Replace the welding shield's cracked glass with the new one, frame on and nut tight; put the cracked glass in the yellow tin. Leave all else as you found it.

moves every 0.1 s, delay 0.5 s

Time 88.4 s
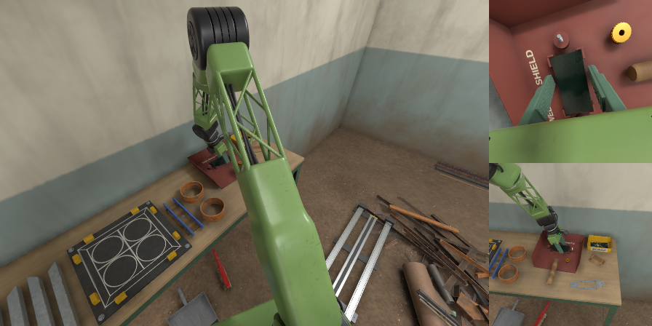C539 R473674468525594523569499428060e486522391

R547484494508495494500
R547490494508495494500
R544497494508496493500
R541500495508496494500
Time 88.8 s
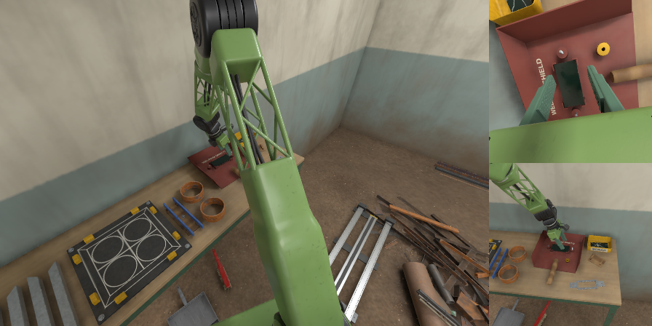C539 R479660467527592527571500429057e490513384

R538504495507496494500
R538507495506496494500
R537510496507496494500
R539512496507496494500
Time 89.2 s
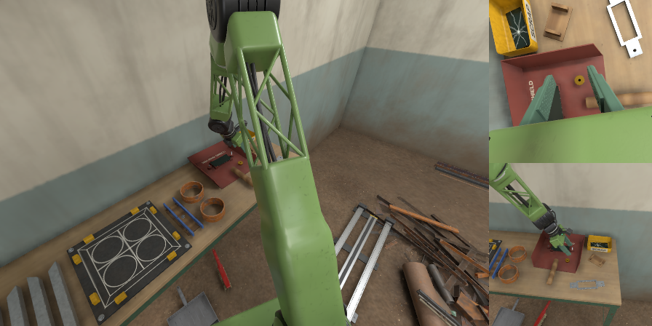C539 R499654465533586540576501435057e500505378

R539514495507496494500
R539516495507496494500
R534514495507496495500
R527513497505497496500
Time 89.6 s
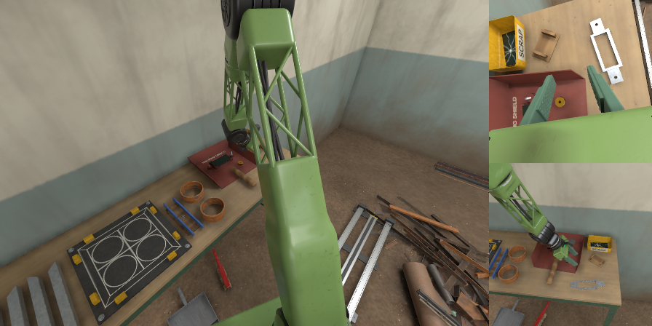C539 R516656462537578550580501440057e507504379

R519509498504498497500
R512506498502499498500
R506503499
hold
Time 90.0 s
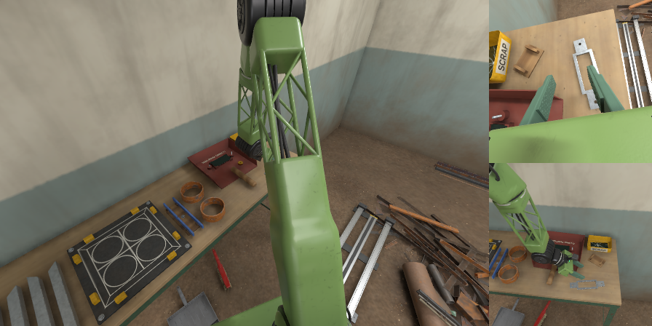C539 R533663460540569561583501445057e514508386

hold
hold
R502507503
R504514506
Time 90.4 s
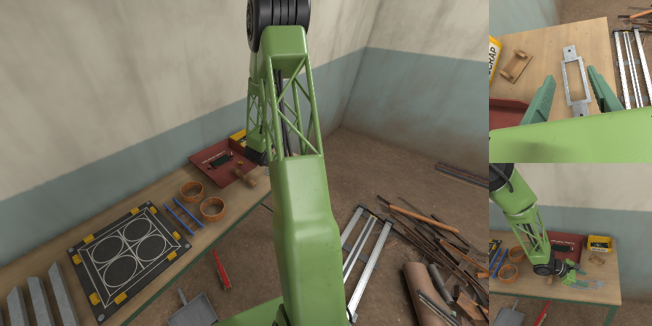C539 R541666459540565565585500447057e519513392

R505518507
R504517505
R502514503
R500509501
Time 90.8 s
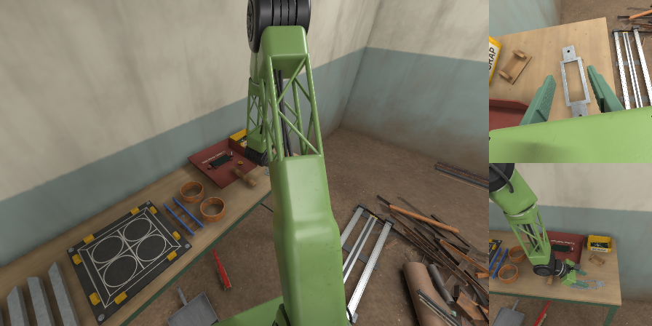C539 R541666459541565565585500447057e519513392

R500504500
hold
hold
R500500500501500500483
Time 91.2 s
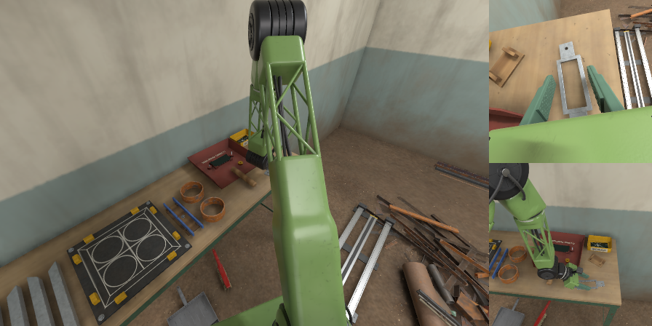C539 R542674462541565565585500447057e520519398

hold
hold
hold
hold
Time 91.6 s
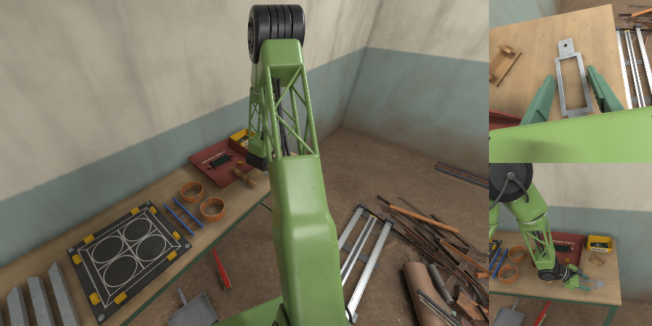C539 R542675462540565565585500447057e520521401

hold
hold
hold
R500492500
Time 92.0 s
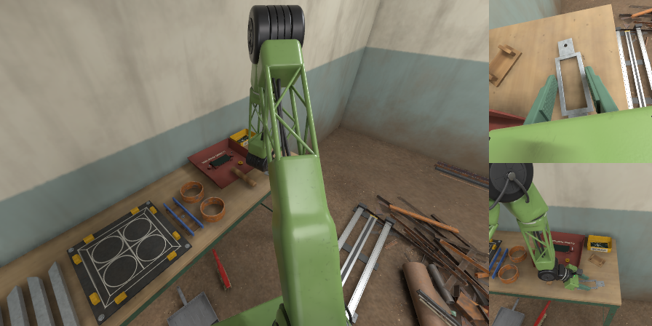C539 R542675462540564565585501447049e520521401

R500485500
R500484499
R500490500
R500495500
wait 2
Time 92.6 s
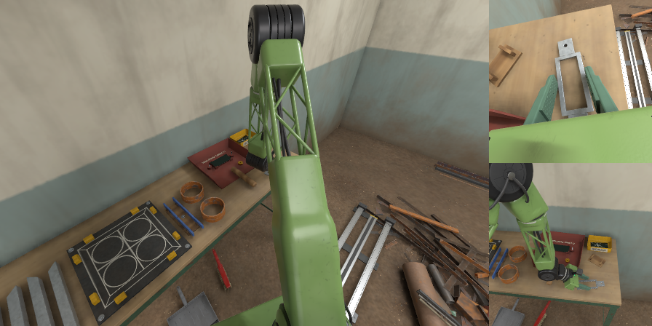C539 R542674462540564565585500447049e520520400

R498489501
R493479501500501500500
R480477501500503500500
R465483503500504500500
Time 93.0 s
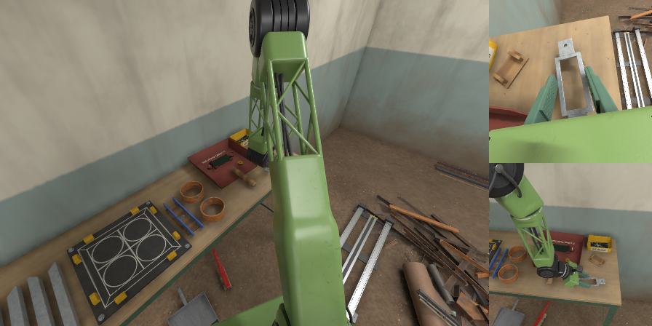C539 R542669462540564565585501447049e520516396

R455488503500504499500
R452492503500505499500
R450495504500505500500
R450497504500505500500
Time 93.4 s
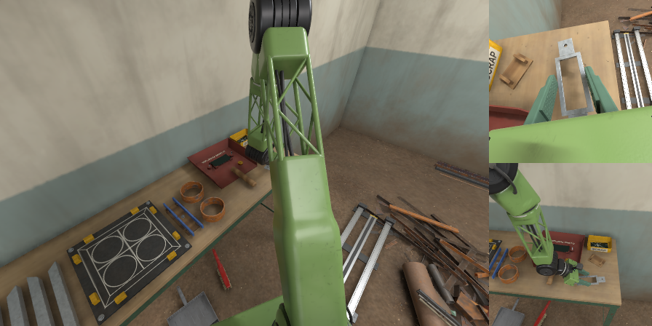C539 R541665462541564565584501446049e520513392

R450499504500505500500
R450501504500505500500
R450502504500504500500
R451503504500504500500
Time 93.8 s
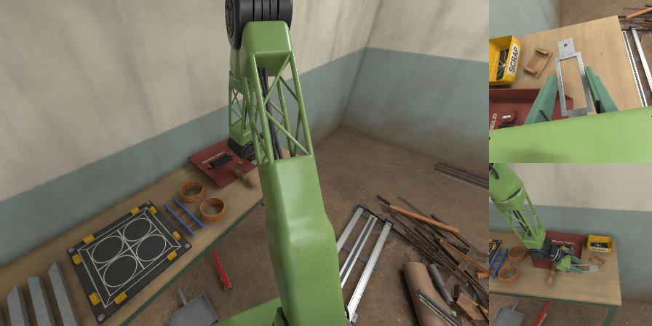C539 R523659463546564562581500441049e506510386

R452505504500505500500
R455505504500504500500
R462507503500503501500
R472508502500503501500
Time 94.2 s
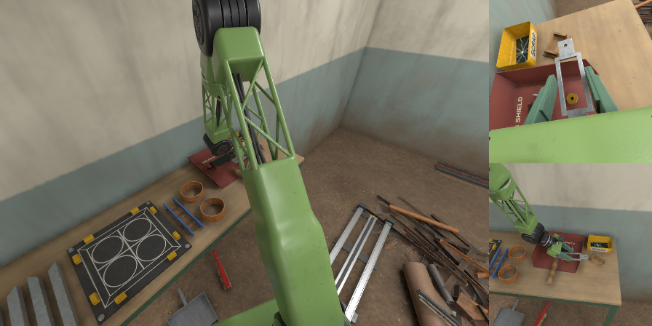C539 R502659465550564558576500435049e489513384

R483509502
R493509501
R499506500
R500502500
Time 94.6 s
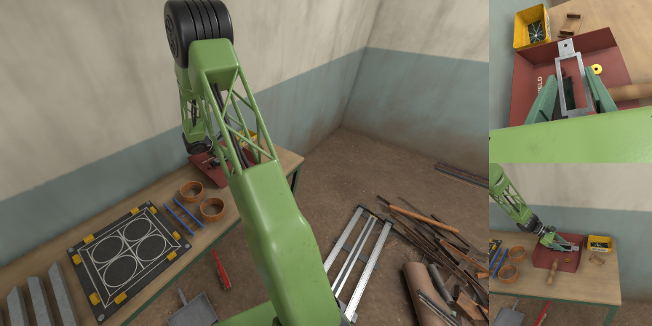C539 R481660466554564555571499430049e475519383

hold
hold
hold
R500500500
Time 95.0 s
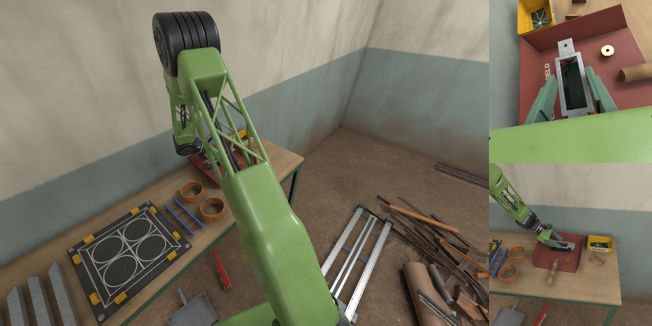C539 R472664467555564553569500428049e469524384

hold
R500502500
R500503500
R500505500
R500505500
R500505500
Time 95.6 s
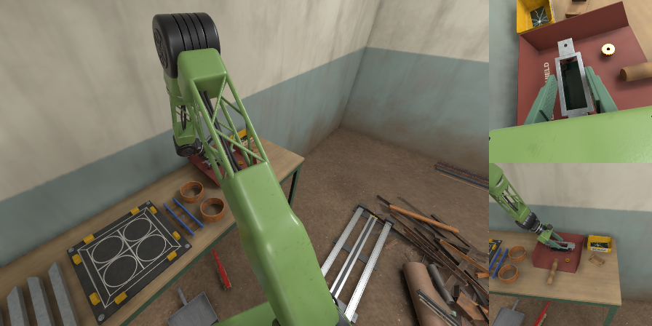C539 R472665467555564553569500428049e468524384

R500504500
R500504500
R500505500
R500505500
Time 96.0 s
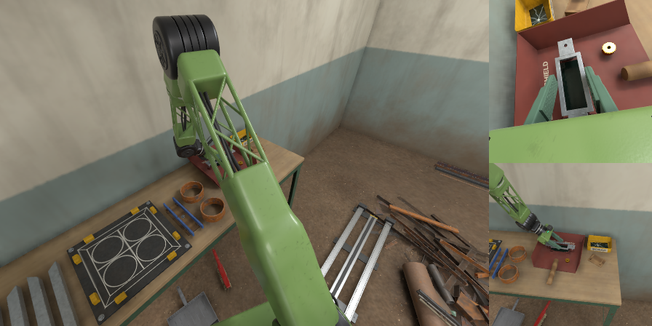C539 R472666467555564553569500428049e468525385

R500505500
R500505500
R500505500
R500503500
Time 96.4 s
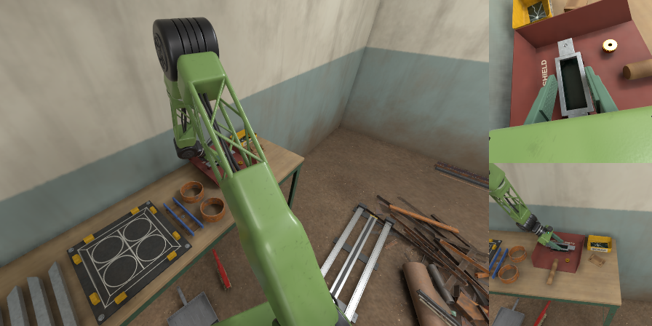C539 R472668467555564553569500428049e467526386

hold
hold
R500501500500501500510
R500501500500501500509
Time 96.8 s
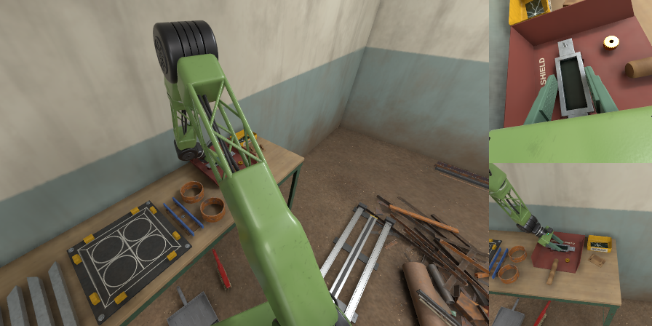C539 R472671467555564553569500428049e467528387

R499500500500500500500
hold
hold
hold
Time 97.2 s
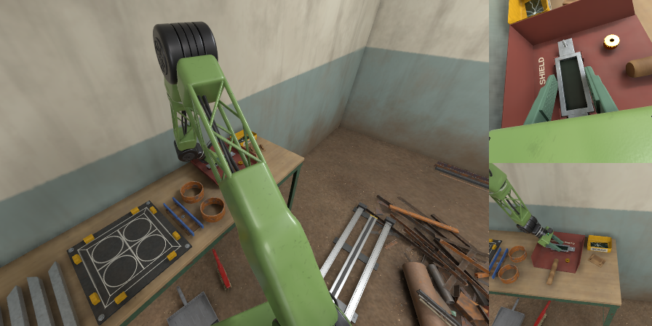C539 R472671467555564553569500428049e466528388

hold
R502490500500501501480
R505481499498502503500
R513485496494506510500
R520496494490510517500
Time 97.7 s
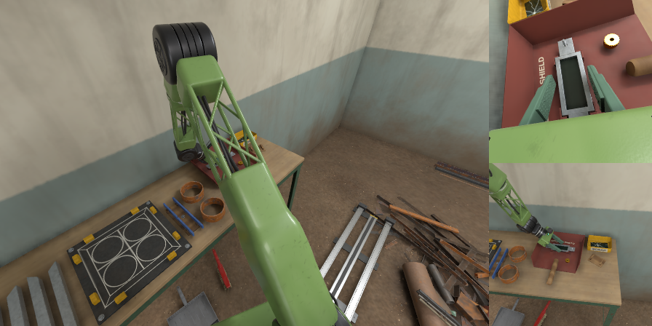C539 R472671467556564553569500428058e466529388

R524502493488513521500
R523504492488513522500
R520505493489512520500
R518504494490511518500
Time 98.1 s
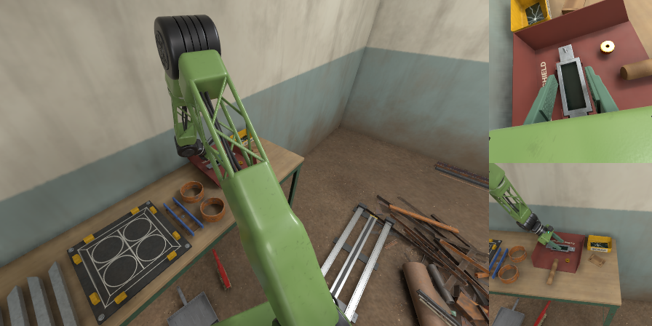C539 R474666467554567550567501426043e469525386

R516503495491509517500
R516503496491509516500
R514502495492509514500
R512502495492508513500
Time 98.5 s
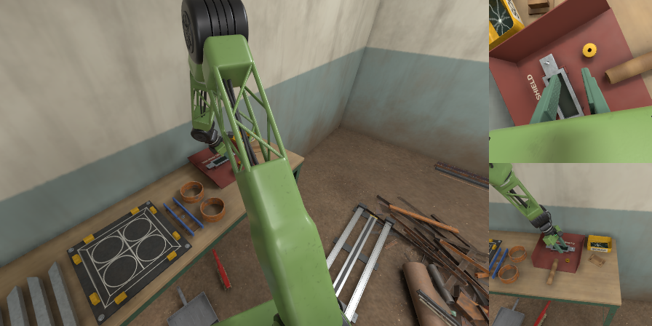C539 R483667463538588528551505414038e485517386

R510501496493507512500
R509501498495505510500
R506501498496504507500
R504500498497503504500
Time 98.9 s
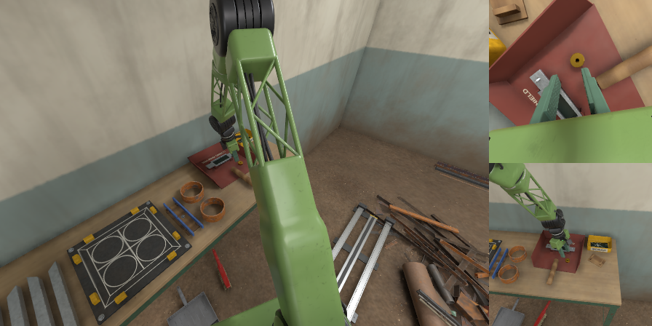C539 R490668461518598512537504407038e499514388

R502500500499501502500
hold
hold
hold
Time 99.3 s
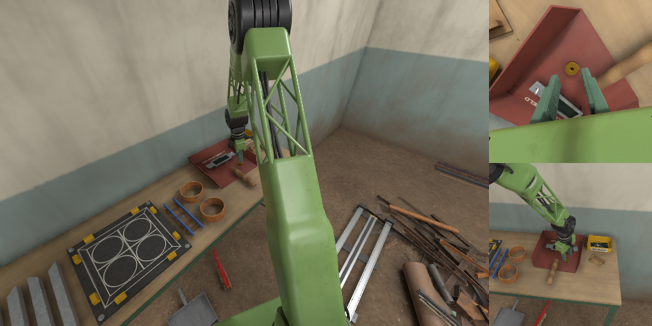C539 R495669460503600502528501404038e509513391

R500508499
R500515499
R500518500
R500515500
R500512500
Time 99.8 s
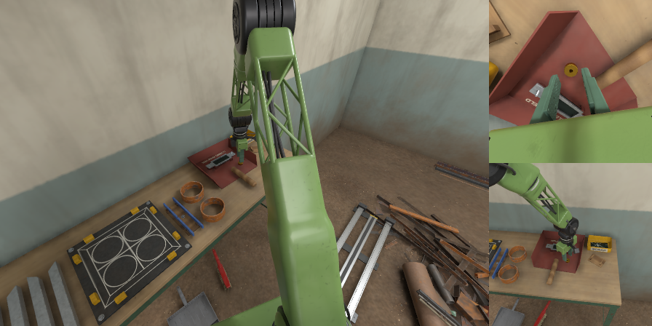C539 R496669460500600500526500404038e511514392

R500509500
hold
hold
R500500500500500500482
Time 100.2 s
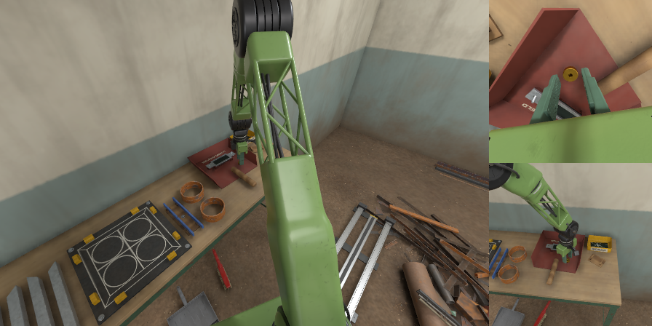C539 R496673460500600500526500404038e511516394

hold
hold
hold
hold
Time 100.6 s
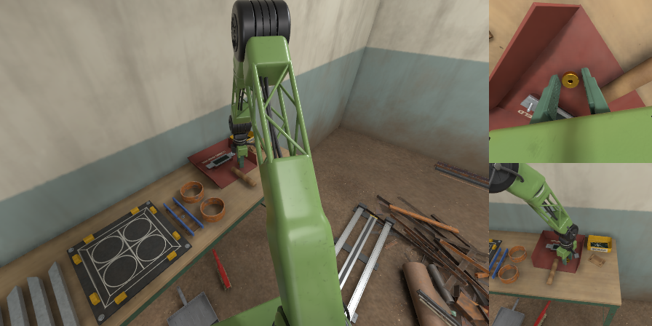C539 R496678460500600500526500404038e510519397

hold
R500500500500500500494
hold
hold
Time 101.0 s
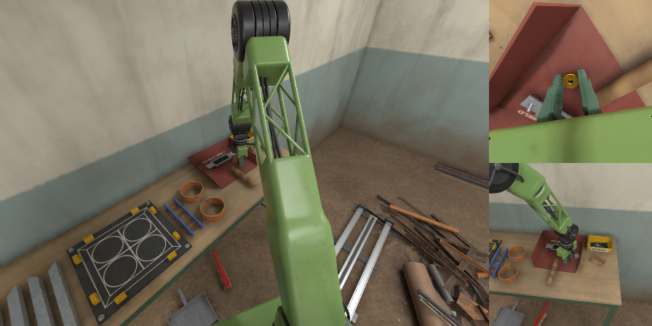C539 R496678460500600500526500404026e510519397

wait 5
R500488500
R499476501500497500500
R496472506500487500500
R493478512500477500500
R491487513500471500500
R490493514500470500500
R490498515500470500500
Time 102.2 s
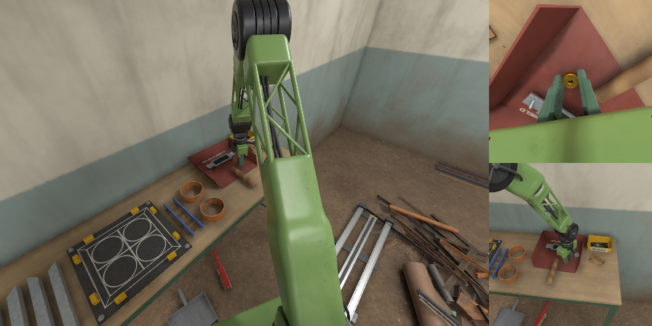C539 R496676459500600500526500404025e510518395

R490500515500470500500
R490500514500469500500
R490501514500469500500
R491501514501470500500
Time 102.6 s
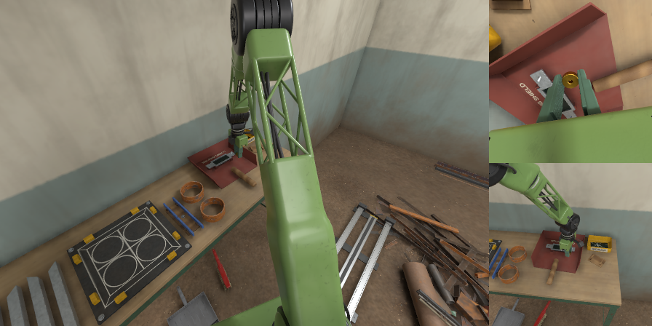C539 R492666464500600500559500419025e510514392

R491501513501472500500
R492502511500476500500
R494503509500480500500
R496504507500486500500
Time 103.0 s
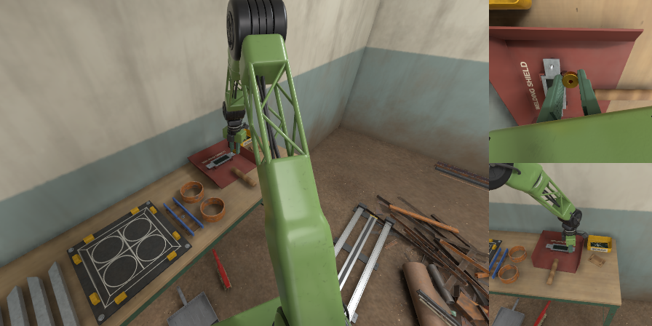C539 R488666471500600500589500454025e508517395

R498504504500492500500
R499503502
hold
R500500500
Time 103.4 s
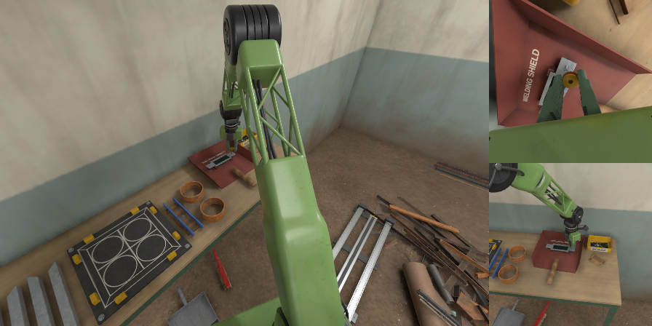C539 R484667476500600500600500492025e505521397

hold
hold
hold
hold
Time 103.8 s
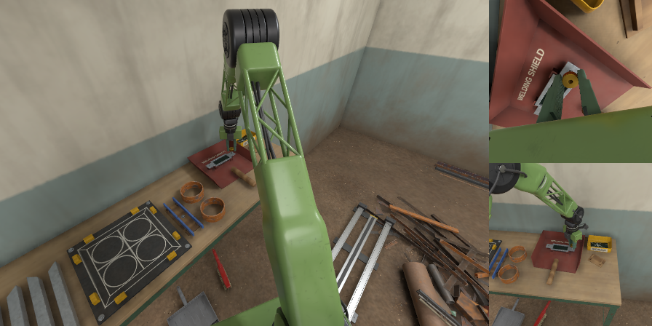C539 R483668478500600500600500503025e504523399

R500501500
R500502500
R500503500
R500504500
R500504500
R500504500
R500504500
R500506500500499500500
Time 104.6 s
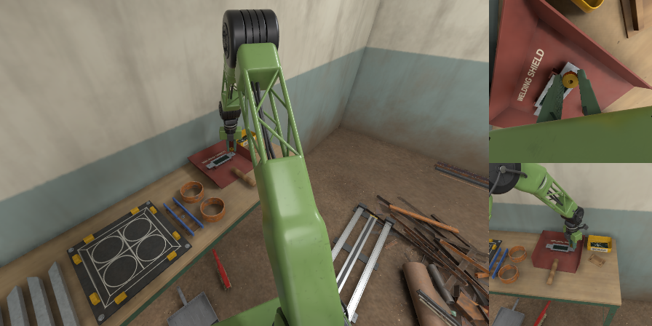C539 R483669478500600500600500503025e504523399

R500505500
R500503500
hold
R500500500
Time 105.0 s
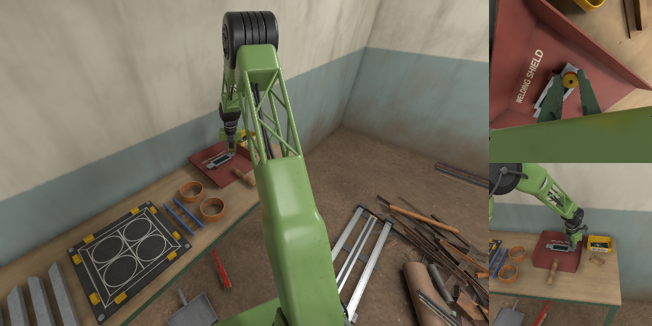C539 R483671478500600500600500503025e504524400

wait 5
R500500500500518500506
R500500500500535500500
R500500500500540500500
R500500500500540500500
R500500500500540500500
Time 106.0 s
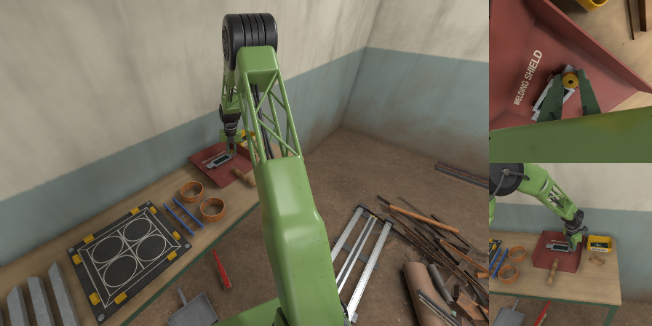C539 R483673478500600500600500503025e504525401

R500500500500540500500
R500500500501540500500
R500500500501539500500
R500500500500539501500
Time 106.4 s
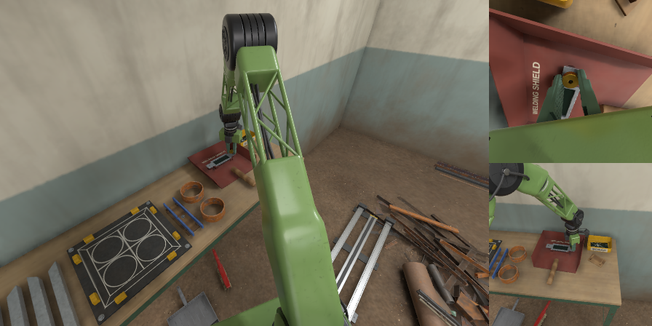C539 R483673478500600500593500463025e504525401

R500500500500540501500
R500500500500540500500
R500500500500539500500
R500500500501539500500
